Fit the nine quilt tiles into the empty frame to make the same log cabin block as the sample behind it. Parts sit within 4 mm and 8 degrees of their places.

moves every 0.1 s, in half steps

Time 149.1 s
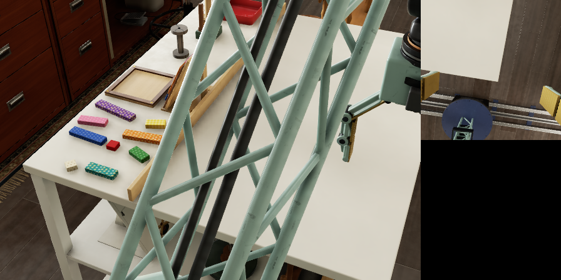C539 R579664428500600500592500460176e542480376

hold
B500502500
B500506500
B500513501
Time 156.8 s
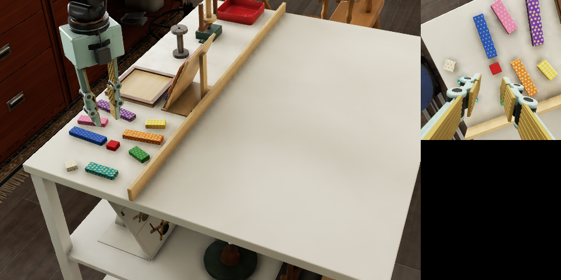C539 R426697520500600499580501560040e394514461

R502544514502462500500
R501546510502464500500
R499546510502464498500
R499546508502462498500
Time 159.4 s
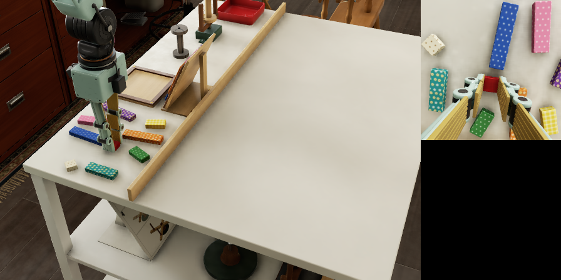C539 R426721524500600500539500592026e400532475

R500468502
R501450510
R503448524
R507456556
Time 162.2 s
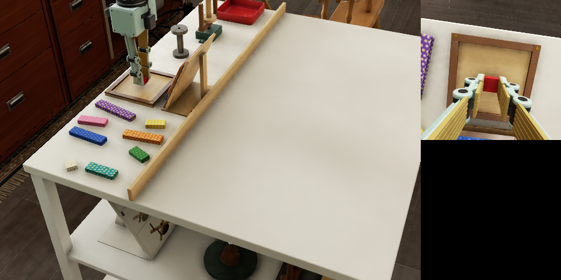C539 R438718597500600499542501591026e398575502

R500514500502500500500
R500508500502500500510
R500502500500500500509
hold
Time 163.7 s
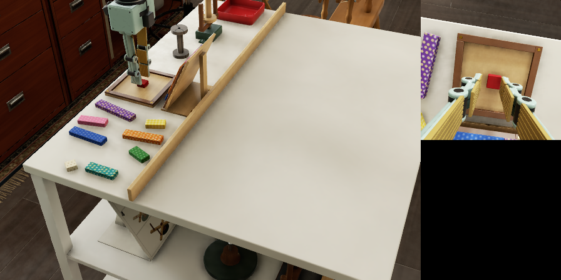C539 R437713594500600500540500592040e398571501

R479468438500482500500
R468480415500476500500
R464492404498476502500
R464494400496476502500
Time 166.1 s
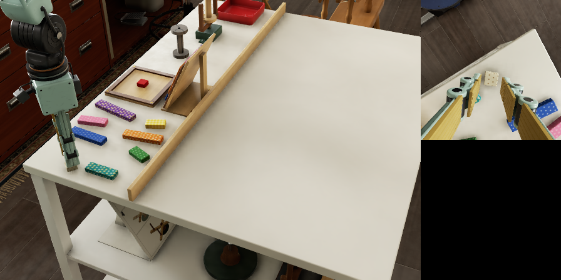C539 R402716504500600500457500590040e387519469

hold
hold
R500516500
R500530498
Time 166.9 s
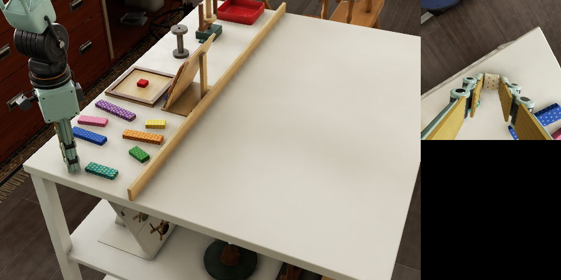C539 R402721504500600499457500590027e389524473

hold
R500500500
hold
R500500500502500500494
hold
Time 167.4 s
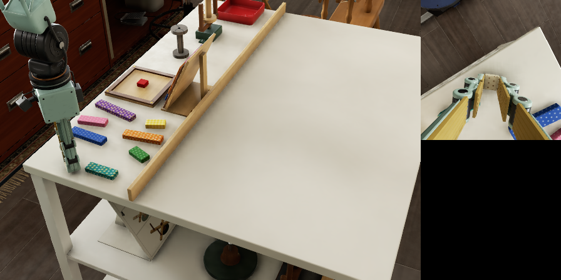C539 R402721504500600500457500590027e389524473

hold
hold
R500486498
R500468502
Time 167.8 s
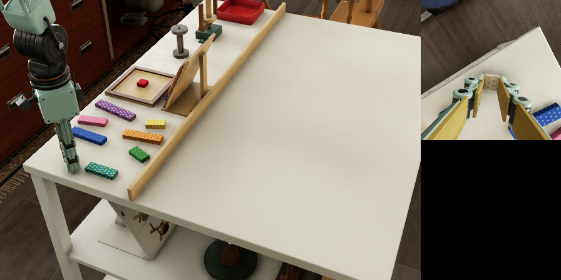C539 R402721504500600500457500590026e389523472

R505450509498506500500
R511446527498512500500
R525458555498518500500
R538476580500522500500
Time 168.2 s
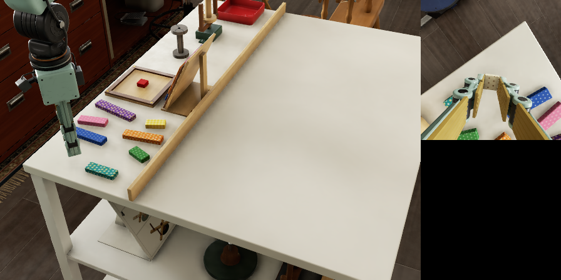C539 R405710510500600500464500593026e386517468

R545492595500526500500
R546494597502526500500
R544496600504526498500
R544498598504526498500
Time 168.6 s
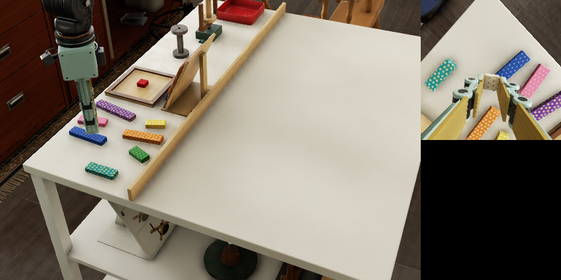C539 R415708529499600498482502598026e389524473

R544500598506526497500
R545502595506526497500
R545502595504526498500
R546502597504524498500
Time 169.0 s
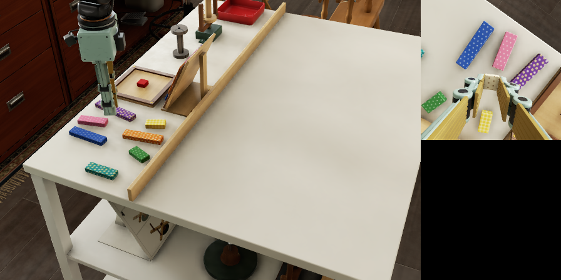C539 R424708549499600498501502600026e393534480

R544502598504524498500
R544504596506526497500
R544506596506526497500
R546506597506526497500
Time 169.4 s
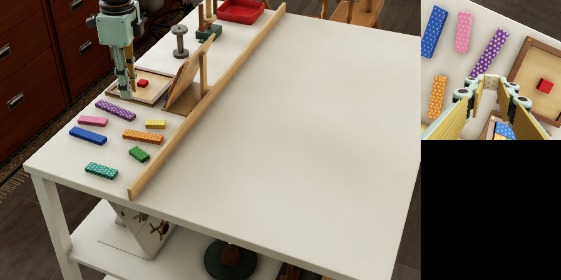C539 R434708569499600498519502598026e397547488

R546506597504526498500
R544510596506524497500
R536518582506522497500
R530522563506518497500
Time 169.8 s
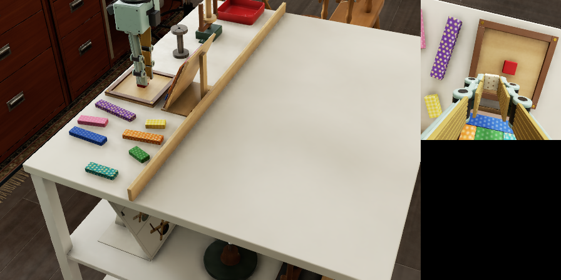C539 R443710587499600498536502593026e401565497

R519524540506512497500
R511520523504506498500
R503512508
R500504502
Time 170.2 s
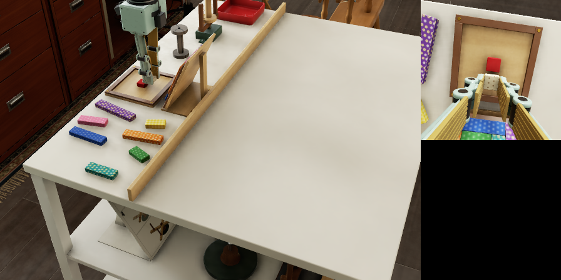C539 R446714593500600499542501591026e402572499

R498500500502500500500
hold
R500502500
R502508500
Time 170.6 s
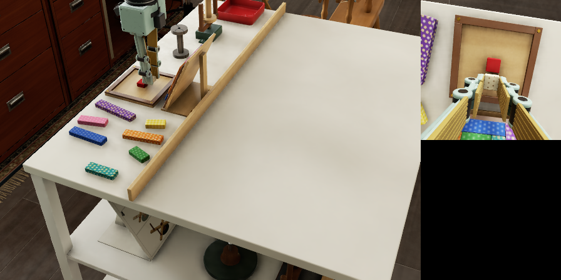C539 R446714593500600500542500591026e402572499

R502516500
R500520500
R498518500
R498514500
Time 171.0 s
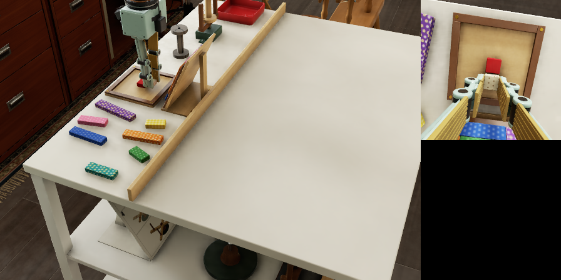C539 R446717593500600500542500591026e403574500

R498512500
R498508500
R498504500500500500510
R500502500500500500509
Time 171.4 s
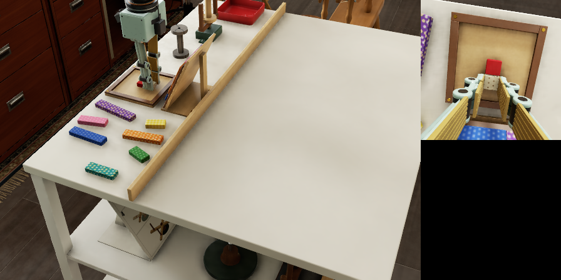C539 R445719593500600500542500591026e403575500

R500500500
hold
hold
hold
R500484500
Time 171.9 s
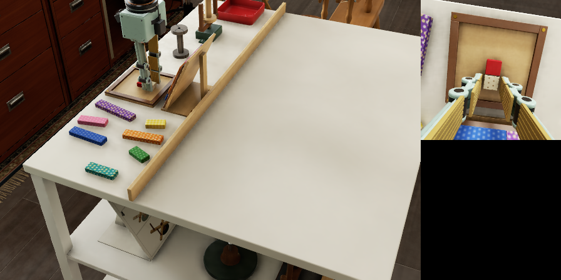C539 R445719593500600500542500591036e403575500

R500466500500502500532
R500444500500510500500
R499438494500520500500
R501444474500530500500
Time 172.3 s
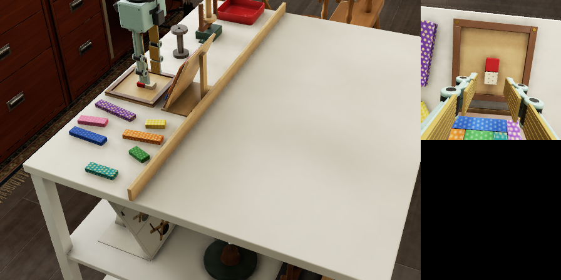C539 R445710593501600501548499588060e402568498

R502458449500536500500
R502474435498538502500
R502484429498538502500
R503492427498538502500
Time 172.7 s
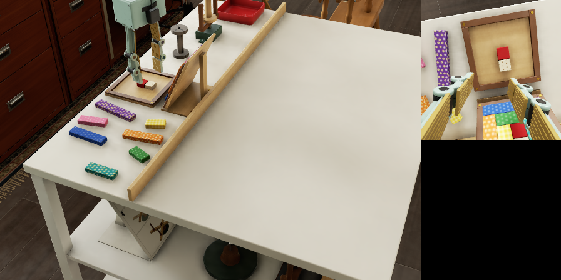C539 R445703581501600501570499572068e402554491

R501496425498538500500
R501496425496538500500
R501500427496538502500
R505500427496538502500
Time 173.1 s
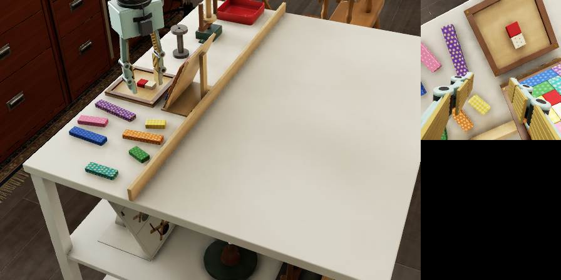C539 R445703565501600501587499549068e402543483

R507500427496538502500
R510500428496538500500
R517504436496538500500
R523526453498538500500
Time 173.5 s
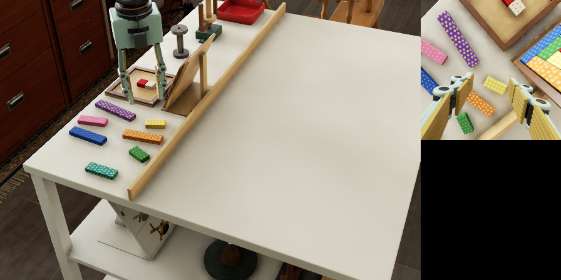C539 R447703550501600501597499523068e405536476

R527550473498538502500
R523558487496534502500
R517550492498526500500
R507532495500516498500
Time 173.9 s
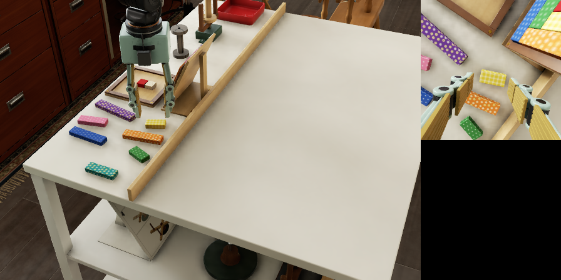C539 R452713546499600500600501499068e410542478

R504518498500510498500
R502508500
hold
R500500500500500500500
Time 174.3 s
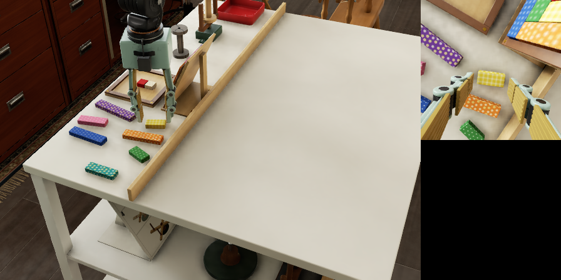C539 R453716546500600500600500494068e411544479

hold
R500502500
R500514500
R500526500
R500526502
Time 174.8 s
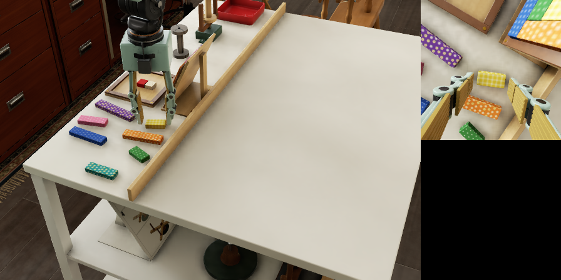C539 R453719546500600500600500494068e412546479

R500516502500500500483
R500508500
hold
hold
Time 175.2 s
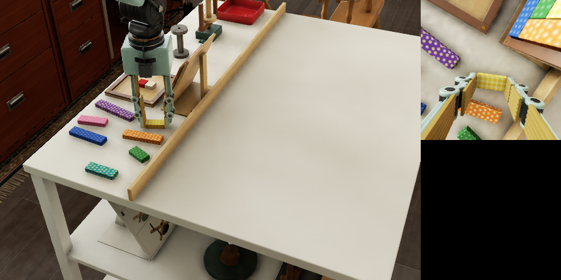C539 R453721546500600499600500494055e412547480

R500502500
R500502500500500500494
hold
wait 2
R500486500
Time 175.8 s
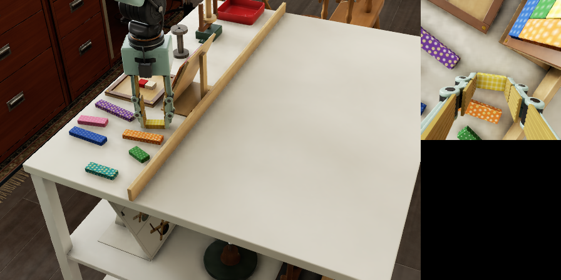C539 R453721546500600500600500494054e412547480

R498468502
R493444509500506500500
R486438522500510500500
R468452550498516500500
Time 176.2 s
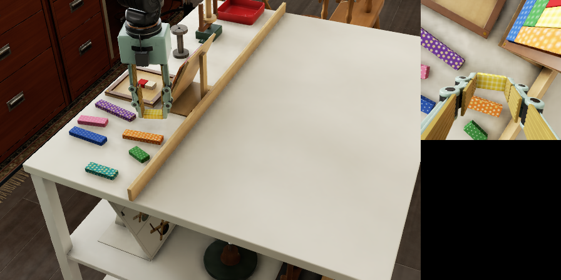C539 R451711548500600500600500491054e409541478

R453476578498522500500
R445494597498524500500
R447500601500524500500
R460502603504522500500
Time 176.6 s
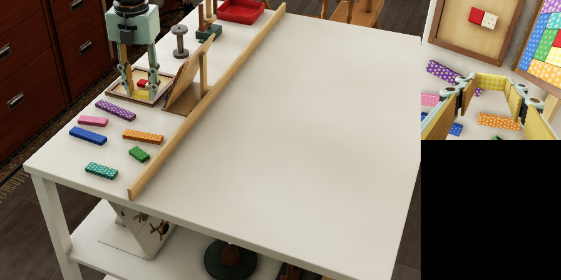C539 R441708566500600498597499474054e401548487

R474506604504522500500
R486516590504520502500
R494528569504516502500
R499530542506512499500
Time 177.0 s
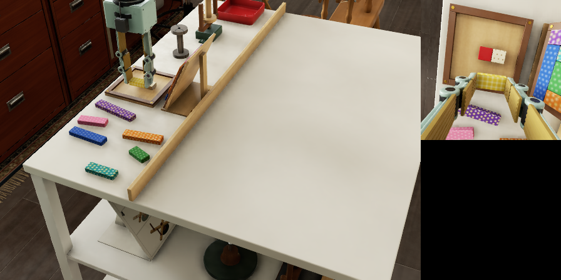C539 R438711585499600497592500461054e398562496

R501522524
R501512508504502500500
hold
hold
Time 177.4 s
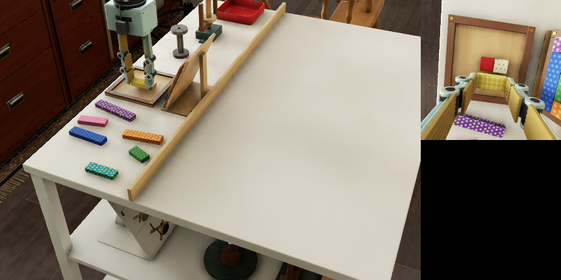C539 R438713588500600499591500458054e398564498

hold
hold
hold
R500510500
R500520500
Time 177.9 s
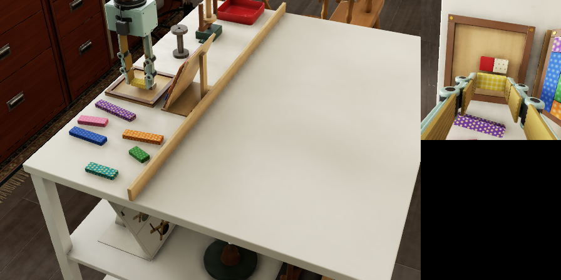C539 R438714588500600499591500458054e399565498

R502524502
R502520502
R500514502502500500500
R500510504
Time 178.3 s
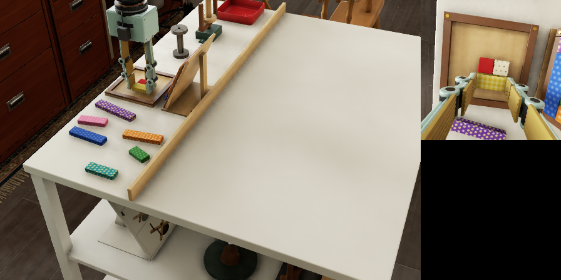C539 R438719588499600499591500458054e399568499

R500504502
R500504500500500500510
R500502500500500500509
hold
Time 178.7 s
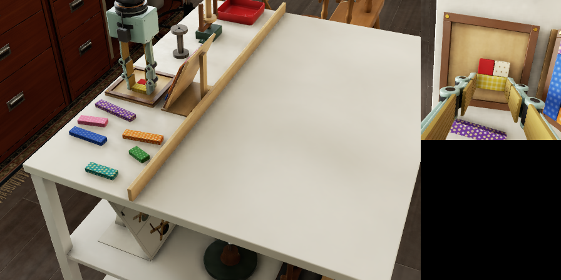C539 R438719588500600500591500458055e399568499

hold
hold
hold
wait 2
R500486500
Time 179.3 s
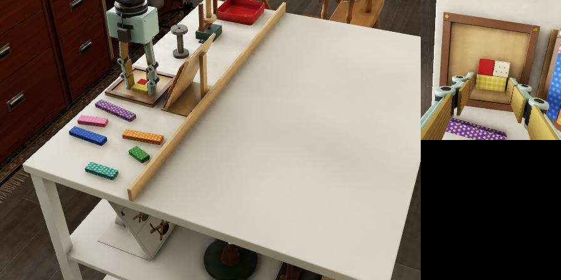C539 R438719588500600500591500458064e399568499

R500470496500500500504
R502456482500502500500
R504456463500506500500
R506468435500510500500
